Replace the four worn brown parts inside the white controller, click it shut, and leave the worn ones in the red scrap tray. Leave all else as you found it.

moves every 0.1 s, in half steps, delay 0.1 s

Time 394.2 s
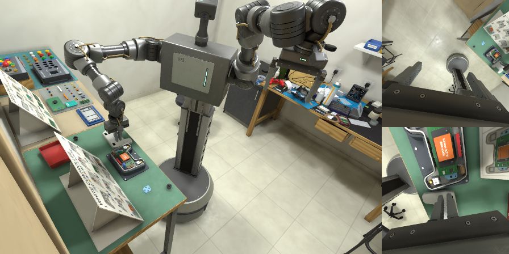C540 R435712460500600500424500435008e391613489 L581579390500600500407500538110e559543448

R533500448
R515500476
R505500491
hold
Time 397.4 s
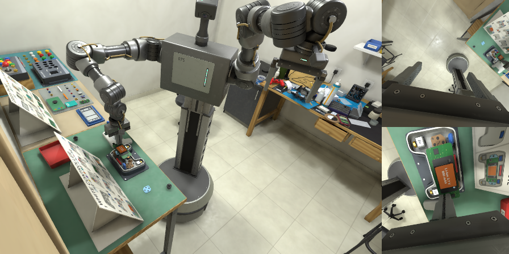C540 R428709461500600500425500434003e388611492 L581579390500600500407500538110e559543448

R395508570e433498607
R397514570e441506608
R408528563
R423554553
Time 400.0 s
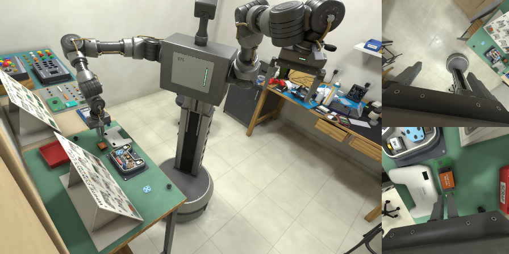C540 R410714471500600499424500435009e378613510 L581578390500600500407500538110e559543448

R577484413
R577494413
R572498420
R558500437e550498434
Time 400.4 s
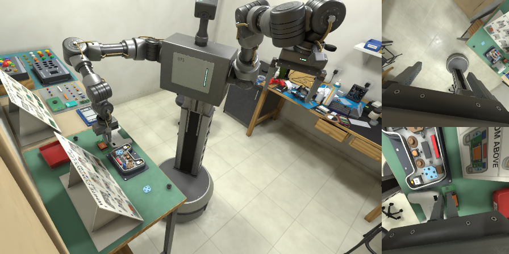C540 R424711454500600500424500435009e389613491 L581579390500600500407500538110e559543448

R539500458
R519500478
hold
hold
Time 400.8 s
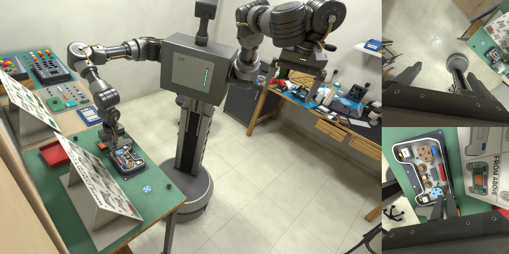C540 R431711446500600500424500435009e394612485 L581579390500600500407500538110e559543448

hold
hold
hold
hold
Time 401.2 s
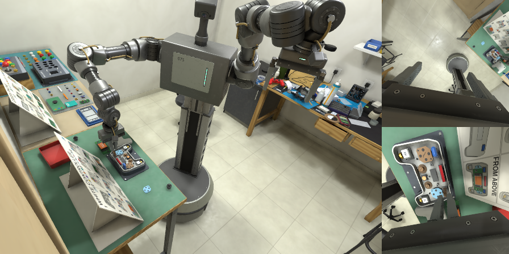C540 R431711446500600500424500435009e394612485 L581579390500600500407500538110e559543448

hold
hold
R500498502500500500506
hold
hold
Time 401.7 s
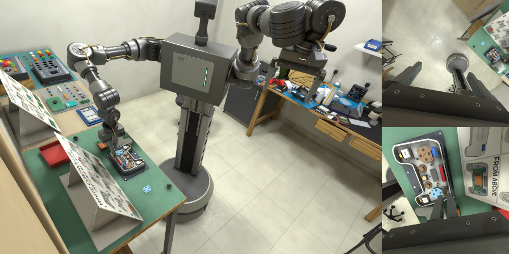C540 R431710447500600500424500435015e394612485 L581579390500600500407500538110e559543448

hold
R500510500
R500524498
R500536500
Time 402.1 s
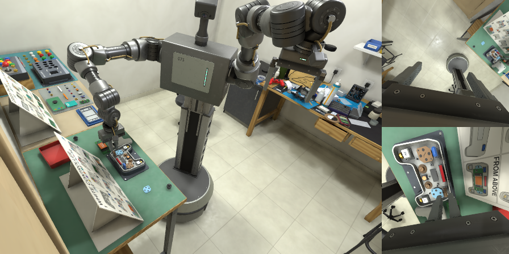C540 R431712447500600500424500435015e394613485 L581579390500600500407500538110e559543448

R500536500
R500526500
hold
hold
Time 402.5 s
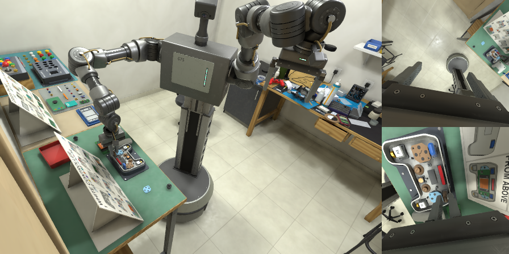C540 R431718446500600500424500435015e394617484 L581579390500600500407500538110e559543448

hold
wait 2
R500500500500500500492
hold
hold
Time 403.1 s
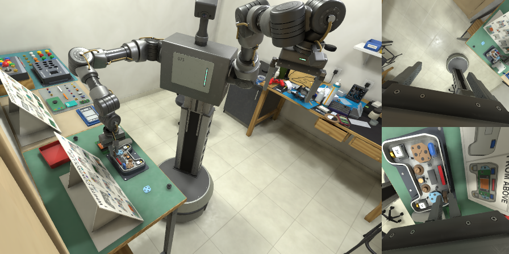C540 R431717446500600500424500435008e394617484 L581579390500600500407500538110e559543448

hold
R500492500
R500478500
R496456502500498500500
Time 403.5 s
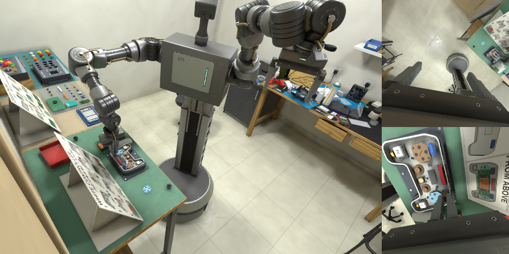C540 R431716446500600500424500435008e394616484 L581579390500600500407500538110e559543448

R489434505500496500500
R466438514500490500500
R432468528500480500500
R404502543502472500500e447490570
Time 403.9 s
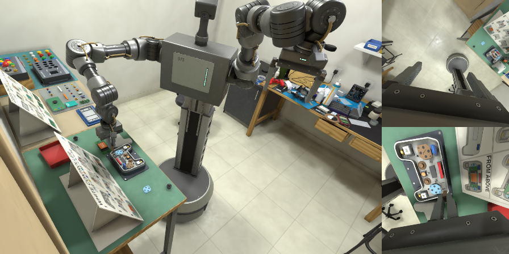C540 R425706449500600500429500430008e390609490 L581579390500600500407500538110e559543448

R389516547500468500500e451496573
R388518545500466500500
R388516541500468500500
R389514533500470500500
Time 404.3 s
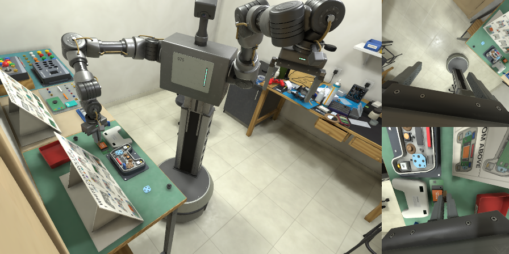C540 R404709457500600500446500416008e380609505 L581579390500600500407500538110e559543448

R387512518500474500500
R386508496500480500500
R386506474500488502500
R392504457500492502500
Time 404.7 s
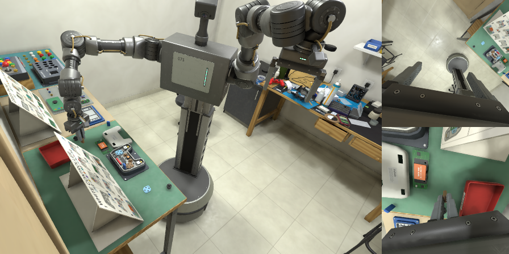C540 R382711458501600500458500409008e377610511 L581579390500600500407500538110e559543448

R400504445
R417508450
R442512463
R466512478
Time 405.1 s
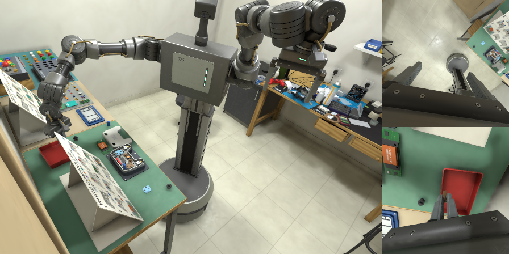C540 R365712449500600500459500409008e382614502 L581579390500600500407500538110e559543448

hold
hold
hold
hold
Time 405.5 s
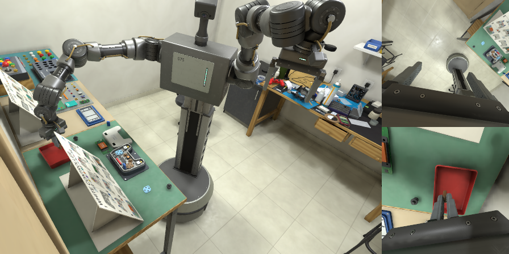C540 R364713448500600500459500409008e383615500 L581579390500600500407500538110e559543448

hold
hold
R500522502
R502542502
R502552502
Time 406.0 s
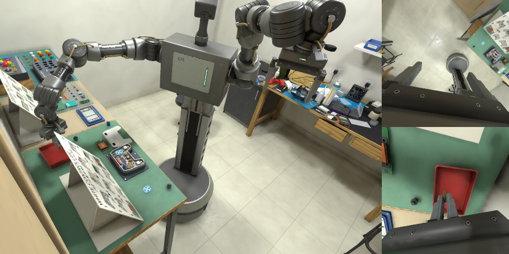C540 R364715448500600500459500409008e383617499 L581579390500600500407500538110e559543448

R502542500500502500500
R500528500
hold
hold
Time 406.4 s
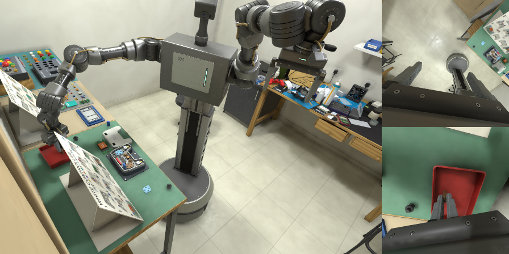C540 R364723448500600500458500409008e384621498 L581579390500600500407500538110e559543448

hold
hold
R500502500500500500513
hold
hold
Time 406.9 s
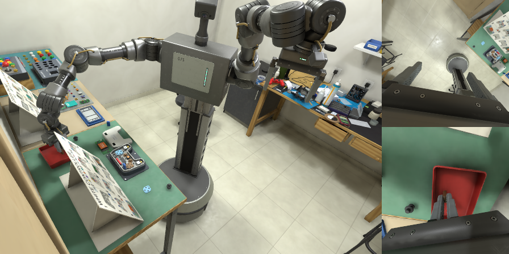C540 R364723448500600500458500409009e384621498 L581579390500600500407500538110e559543448

R500500500
hold
hold
hold
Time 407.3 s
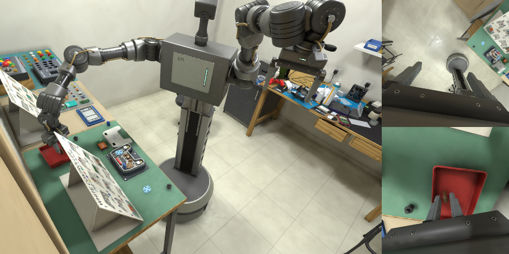C540 R364723448500600500458500409021e384621498 L581579390500600500407500538110e559543448

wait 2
R500482500
R503464506500498500500
R520456531500492500500
R540466565500486500500
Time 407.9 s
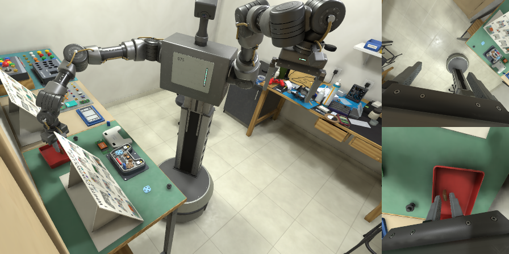C540 R364719449500600500459500409021e382617502 L581579390500600500407500538110e559543448

R557482592500482500500
R564494606500480498500
R567502611502478498500
R571502611502478498500e470514597
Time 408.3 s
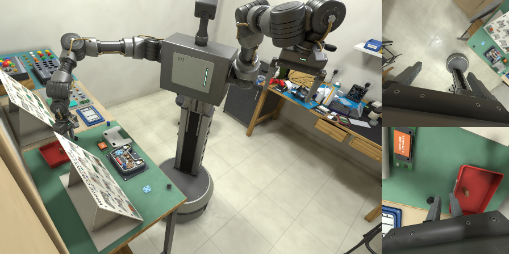C540 R377716469500600500472500404021e374613520 L581578390500600500407500538110e559543448

R571504609500478500500e476524596
R569502609500478500500
R569502611500476498500
R571502611502476498500
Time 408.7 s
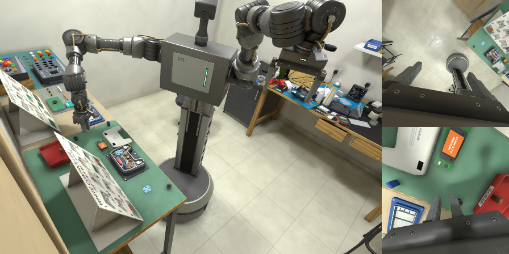C540 R388716487499600500485500401021e370616538 L581579390500600500407500538110e559543448

R569504609502478498500
R566504603500480500500
R553502581500484498500
R536500555500488498500
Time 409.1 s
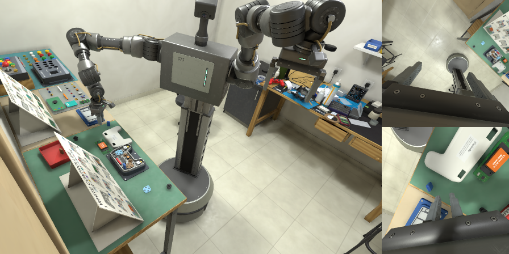C540 R401717507500600500499500400021e369619551 L581579390500600500407500538110e559543448

R517500528
hold
hold
hold
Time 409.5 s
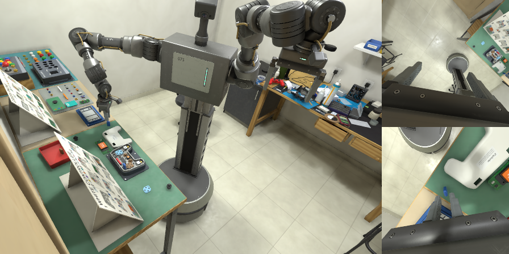C540 R405716512500600500503500400021e369619553 L581579390500600500407500538110e559543448

hold
hold
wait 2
R502516500500494500500
R504532498500490500500
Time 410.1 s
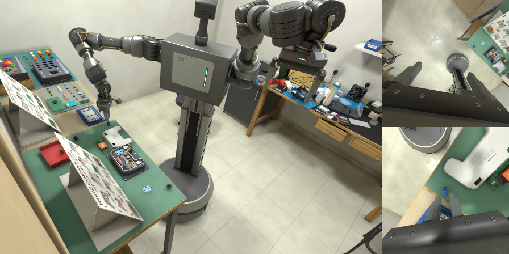C540 R404717512501600500503500400021e369620553 L581579390500600500407500538110e559543448

R504540500
R502532500500496500500
R500518500
hold
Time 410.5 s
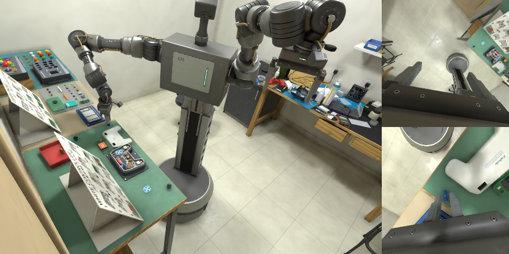C540 R405723512500600500508500400021e369623550 L581579390500600500407500538110e559543448

R500500500
hold
hold
R500500500500500500486
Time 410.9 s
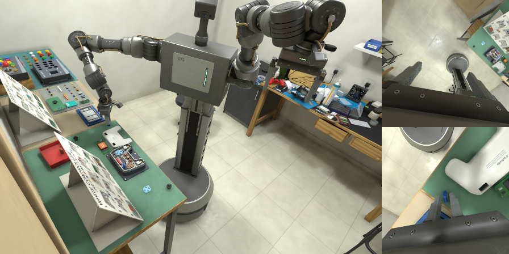C540 R405724512500600500508500400021e369623551 L581579390500600500407500538110e559543448

hold
hold
hold
R500492500
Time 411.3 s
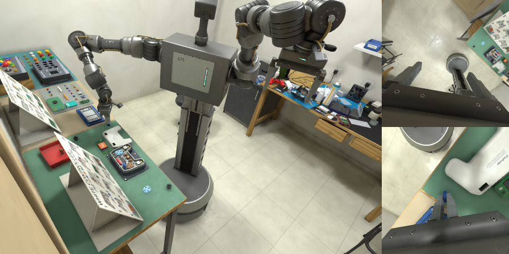C540 R405724512500600500508500400008e369623551 L581579390500600500407500538110e559543448

R500480500
R505462489500504500500
R514444471500512500500
R523440444500522502500
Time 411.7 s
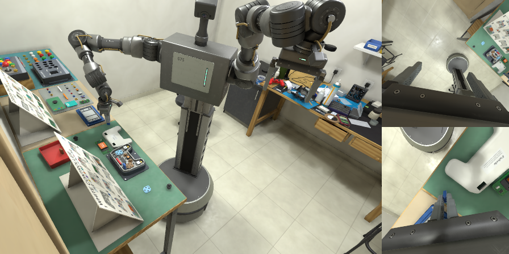C540 R405719511501600500506500400008e369620550 L581579390500600500407500538110e559543448

R532452417500532500500
R540474400502540500500
R543490394502544500500
R543498394500544500500
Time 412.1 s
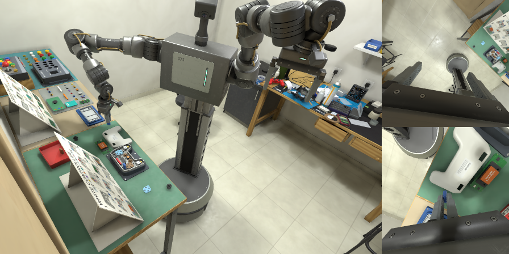C540 R411711495500600500485500401008e371616528 L581579390500600500407500538110e559543448

R543500394498544500500
R543500396498542500500
R543500396500542500500
R543500394500542500500
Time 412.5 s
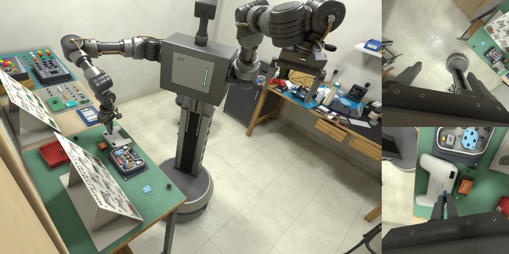C540 R420711473500600500454500411008e379616507 L581579390500600500407500538110e559543448

R543500394500544500500e554496408
R540500400498542500500
R535498410498538500500
R529498427498530500500
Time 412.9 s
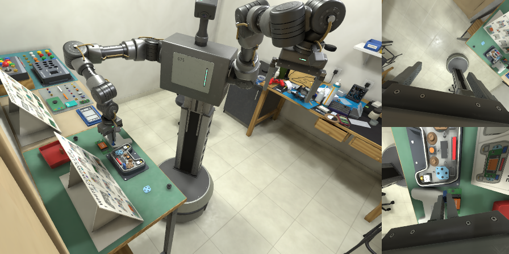C540 R427711455500600500434500425008e389616491 L581579390500600500407500538110e559543448

R520498450500520500500
R511500473500512500500
hold
hold
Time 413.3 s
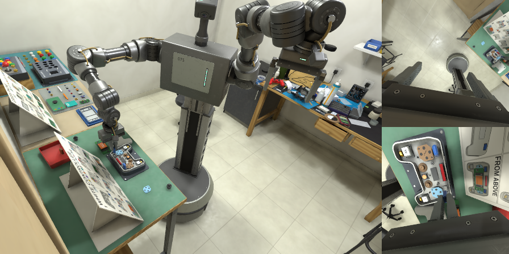C540 R431711446500600501425501434008e393616486 L581579390500600500407500538110e559543448

R500500500
hold
hold
hold
hold
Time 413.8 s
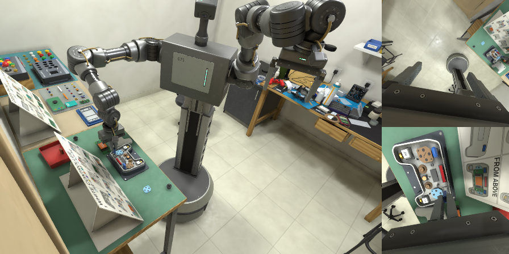C540 R431711446500600500425500434008e393616486 L581579390500600500407500538110e559543448

hold
R500508500
R500518500
R500526500
R498528500
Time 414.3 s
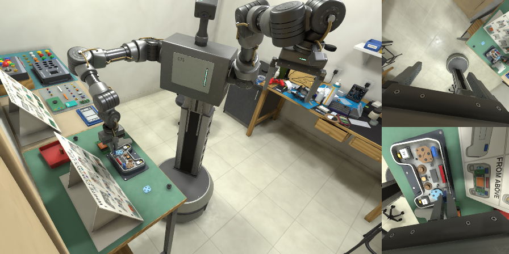C540 R431714446500600500425501434008e393618486 L581579390500600500407500538110e559543448

R500524500
R500518500
R500510500
R500504502500500498500
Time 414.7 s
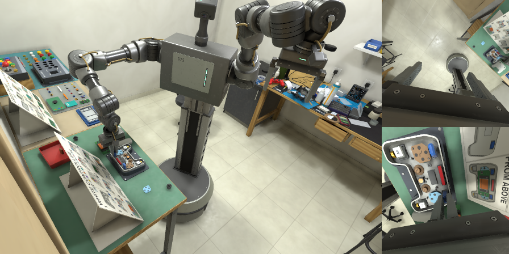C540 R431718446500600500425500434008e393621485 L581579390500600500407500538110e559543448

hold
hold
hold
R500500500500500500507
hold
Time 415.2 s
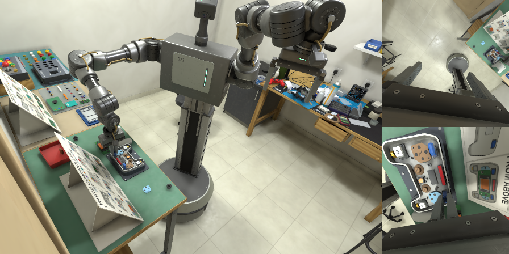C540 R431718446501600500425501434008e393621486 L581579390500600500407500538110e559543448

hold
hold
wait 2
R500484500
R502470500500502500500
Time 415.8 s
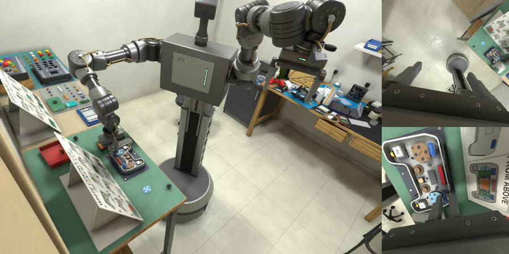C540 R431717446501600501425501434015e393621486 L581579390500600500407500538110e559543448

R508460497496510502500
R517466494492520503500
R523480491488532503500
R529492489488538501500
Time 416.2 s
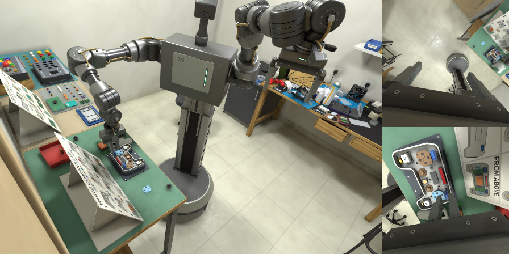C540 R433711445500600496418497443015e393617486 L581579390500600500407500538110e559543448

R530500488486542500500
R532502488484542500500
R531502490484540500500e512506485
R531502490484540498500e514502484
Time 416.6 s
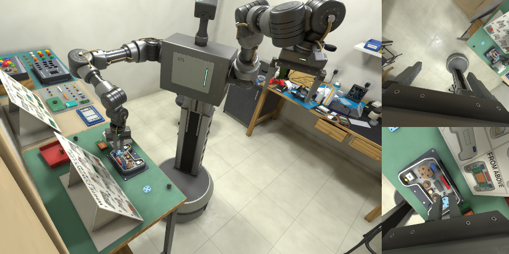C540 R440711443497599485404493472015e395619484 L581579390500600500407500538110e559543448

R532500488484540496500e516504484
R532500488484542496500
R529502489483542494500
R529504489483540494500
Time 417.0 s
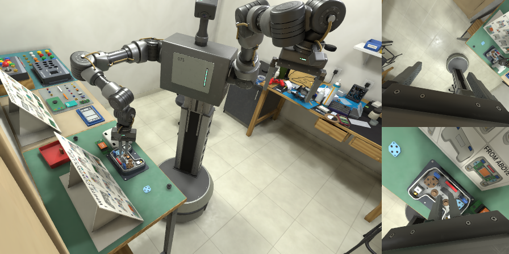C540 R445711441495597477400493496015e398621480 L581579390500600500407500538110e559543448

R529508489483540492500
R529514489483538494500
R523528493487528494500
R517542496492518497500
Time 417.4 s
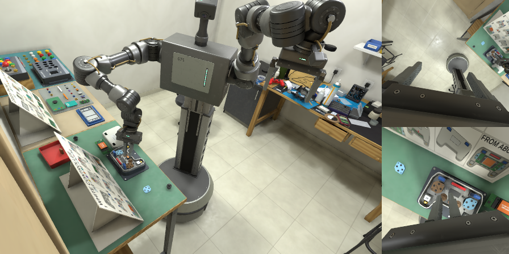C540 R451715439492594468402499522015e402625477 L581579390500600500407500538110e559543448

R506542497496508498500
R502534500
R498518500
hold
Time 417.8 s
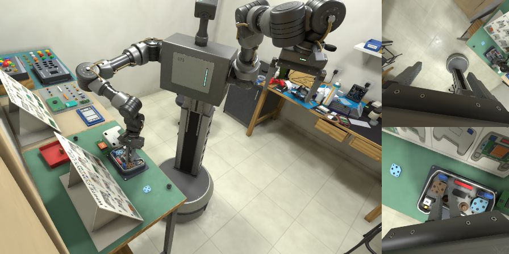C540 R451721438492594467403500524015e403631477 L581579390500600500407500538110e559543448

hold
hold
R500500500
R500500500500500500493
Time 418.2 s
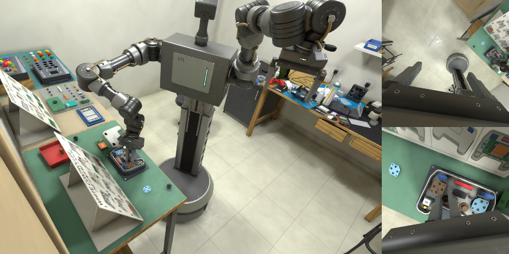C540 R451721438492594467403500524015e403631477 L581579390500600500407500538110e559543448

hold
hold
hold
R500498500
R500486500
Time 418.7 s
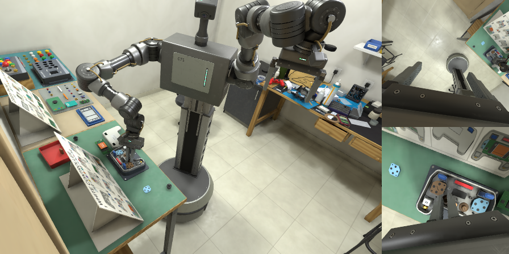C540 R451721438492594467403500524011e403631477 L581579390500600500407500538110e559543448

R500468500
R500440500e505436491
R494420501500502500500e503410494
R461422507500504500500e474414519
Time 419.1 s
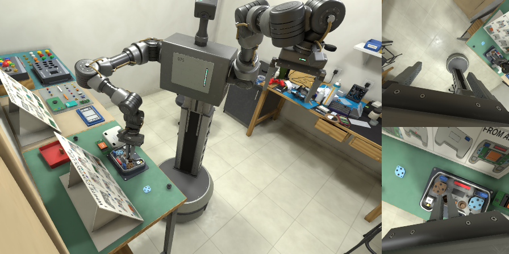C540 R451709438492594466403500524011e403621476 L581579390500600500407500538110e559543448

R421442517502508500500e441446555
R388472523502510500500e419476583
R374492523500512500500e418494593
R370506526500512500500e421504601
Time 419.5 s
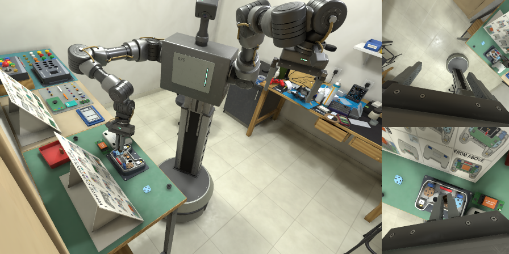C540 R433704442490594468405500530011e390614489 L581579390500600500407500538110e559543448

R372506523500512500500e429510602
R376506523500512500500e437518601
R374504523500512500500e447514602
R372506523500512500500
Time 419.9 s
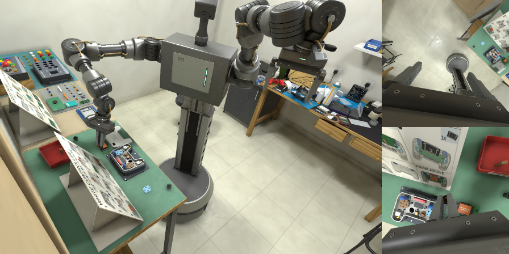C540 R409705447488594469407500537011e378617509 L581579390500600500407500538110e559543448

R371504515500512502500
R373504501500512502500
R375506485500512502500
R383514466500512500500
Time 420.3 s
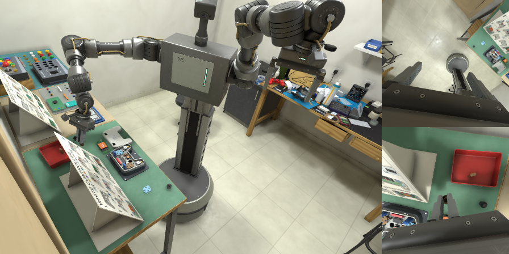C540 R384706447485594470410500544011e373618521 L581578390500600500407500538110e559543448

R399524455500510500500
R432534461498508500500
R464538480
R491528493
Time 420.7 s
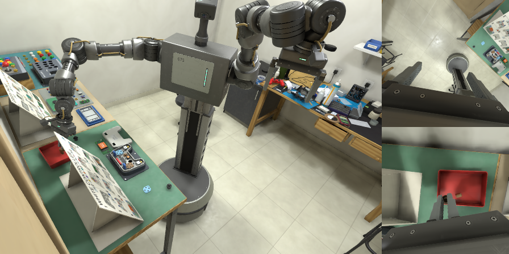C540 R370712441484594471413501549011e374622518 L581579390500600500407500538110e559543448

R500512498500500502500
Re503496492
hold
R500498498
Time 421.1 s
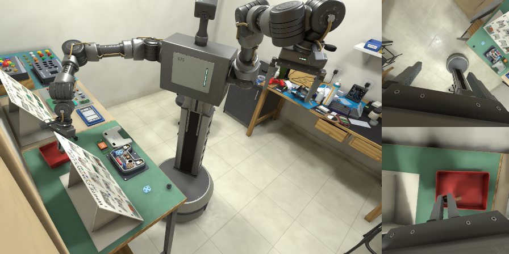C540 R370713441483594470413500549011e375622517 L581578390500600500407500538110e559543448

hold
hold
R500520500
R502540500
